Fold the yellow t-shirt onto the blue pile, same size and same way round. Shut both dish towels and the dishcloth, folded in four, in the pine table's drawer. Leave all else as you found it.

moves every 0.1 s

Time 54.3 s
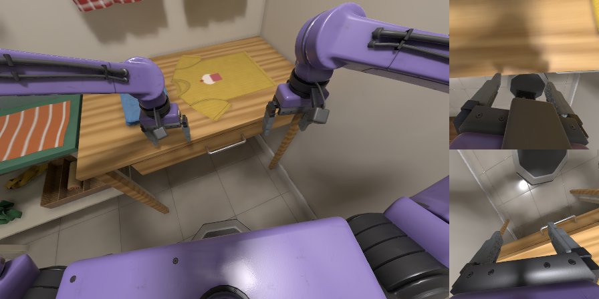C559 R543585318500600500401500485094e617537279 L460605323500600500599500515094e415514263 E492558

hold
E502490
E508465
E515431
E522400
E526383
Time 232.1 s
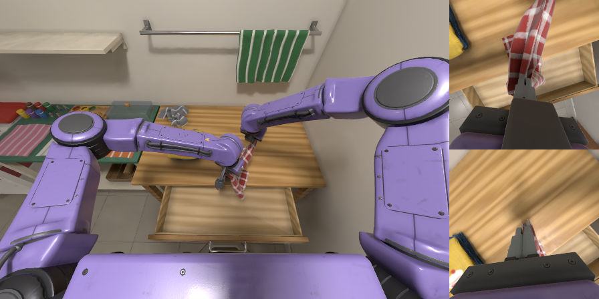C555 R537641364518592535584504446003e572537299 L509645324510597520584503446002e423570306 E500555

R518503460497520502500 L492515483499520500500
R518503458497520503500 L493518482499520500500
R517503457497520503500 L493519482500520500500
R517503455497520503500 L494521482500520500500
R515504455497520503500e501483489 L494523481500520500500e489518495
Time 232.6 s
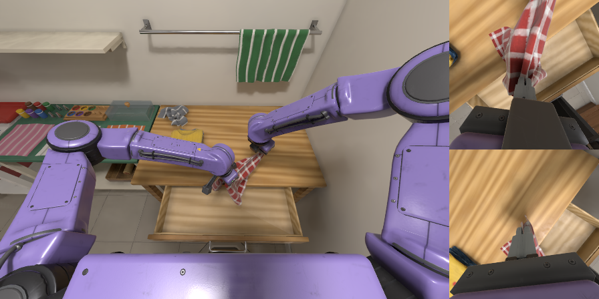C555 R543642347523594527566505425003e573529293 L506651317515598516565503424002e417574305 E500554

R514504455498520503500e501484489 L494524483500520500500
R512505456498521503500e500486490 L494524483499520500500
R510506457498520503500 L494523485499520500500
R508507460497519502500 L494520487499518500500
R506508462497518502500 L495518488500517500500
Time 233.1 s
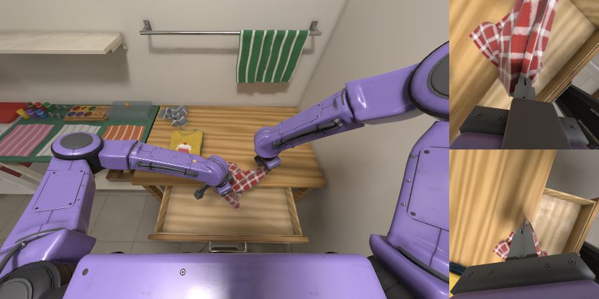C555 R548645330524596517542506410003e572524289 L504661311519597511542502409002e414582303 E500554

R505511464497516501500 L495517489500515500500
R505516465498515501500 L494516491501514500500
R504521467498514500500e485503505 L494515492501513500500
R504526467498513500500 L495514493501513500500
R503530468498513500500 L495514493501513500500
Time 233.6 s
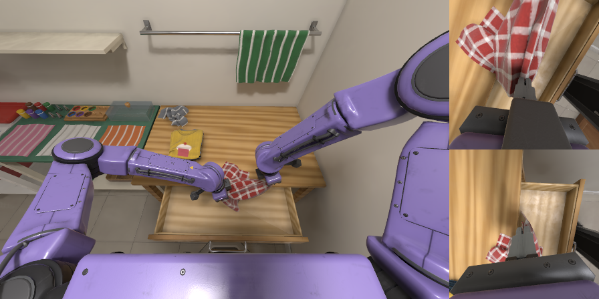C555 R549652316525596509522504403003e567524289 L503667307522597508523503403002e412585302 E500554

R503534469497513500500 L496513494501513500500e495509496
R502537470498513501500 L496512495501513499500
R501538471498513501500 L497510495501512499500
R501534476498511501500 L497508497501511499500
R500526482498509501500 L498506498501508500500
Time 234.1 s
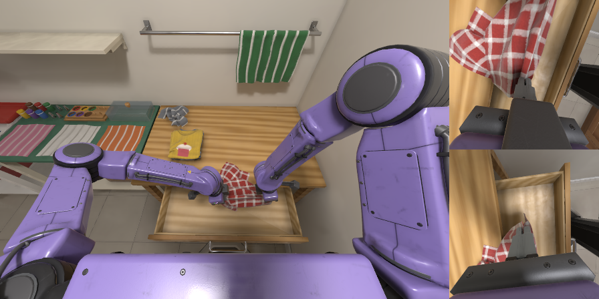C555 R550666304525597502504501400003e555532295 L501672305524597505505504400002e410588300 E500554

R500516489 L499504499501505500500
hold
L500500500500501500500
hold
hold
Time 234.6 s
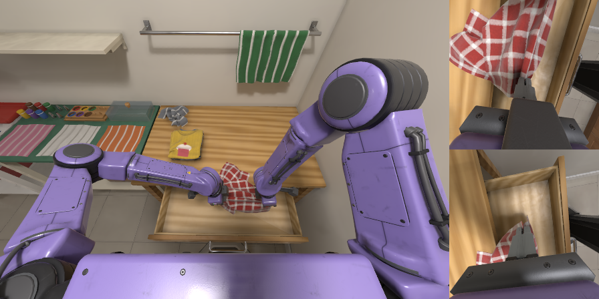C555 R550670301524597500500500400003e552535297 L501673305525597505501505400002e409589300 E500554

L500500500
hold
hold
hold
hold
